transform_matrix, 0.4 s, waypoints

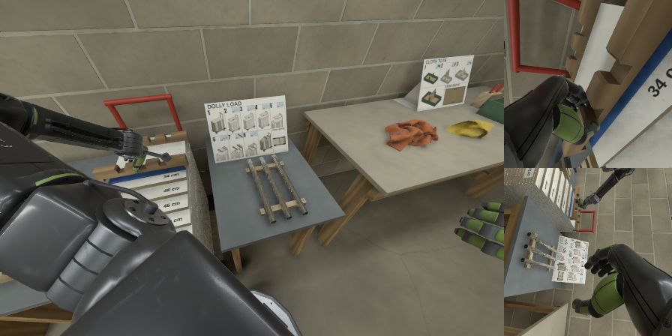R 382 -163 385, 64 45 -63, -45 88 17, 57, tips 15 11 124, 21 83 125, 3 82 126, -12 82 122, -28 84 110. L 161 702 158, -40 33 -86, -66 -75 2, 24, tips 15 -27 124, 21 -66 126, 4 -65 125, -13 -64 122, -28 -61 110. Base. Head 39 46. Camera 82 52 634, 54 44 -72, 63 -78 0
right matrix: -0.630 -0.445 0.637 0.382 -0.170 0.879 0.446 -0.163 -0.758 0.173 -0.629 0.385; gripper: 0.057; thumb: 0.015 0.011 0.124; index: 0.021 0.083 0.125; middle: 0.003 0.082 0.126; ring: -0.012 0.082 0.122; little: -0.028 0.084 0.110
left matrix: 0.632 -0.665 -0.398 0.161 -0.576 -0.747 0.332 0.702 -0.518 0.019 -0.855 0.158; gripper: 0.024; thumb: 0.015 -0.027 0.124; index: 0.021 -0.066 0.126; middle: 0.004 -0.065 0.125; ring: -0.013 -0.064 0.122; little: -0.028 -0.061 0.110
base: 0.000 0.000 0.000
head: 0.680 0.799

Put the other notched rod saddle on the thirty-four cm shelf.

right matrix: -0.631 -0.445 0.636 0.382 -0.169 0.878 0.447 -0.163 -0.757 0.174 -0.629 0.385; thumb: 0.016 0.010 0.124; ring: -0.012 0.083 0.122; little: -0.027 0.084 0.110
left matrix: 0.643 -0.652 -0.402 0.163 -0.560 -0.758 0.334 0.703 -0.522 0.010 -0.853 0.141; gripper: 0.009; thumb: 0.015 -0.058 0.111; index: 0.020 -0.047 0.119; middle: 0.005 -0.056 0.122; ring: -0.013 -0.059 0.120
